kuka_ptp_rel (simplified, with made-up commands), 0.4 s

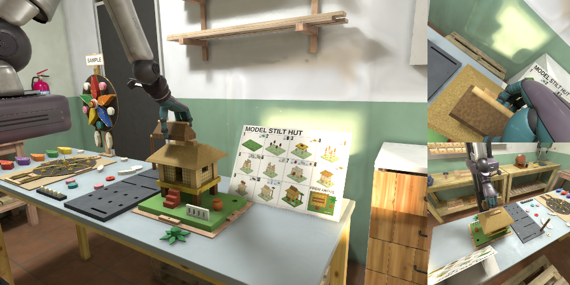R joints 13 40 1 120 -21 -17 11, 511 -66 259, -1 0 -100, 100 -4 -1, 51, tips 15 11 124, 21 78 126, 4 78 126, -13 78 121, -28 74 109. Torso joints 966. Base. Camera -244 -718 455, 82 53 -23, 54 -84 -4

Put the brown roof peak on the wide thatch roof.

PTP_REL {A1 1.43, A2 4.53, A3 2.24, A4 -7.16, A5 -1.91, A6 3.15, A7 -0.01}
GRIP(36.7)
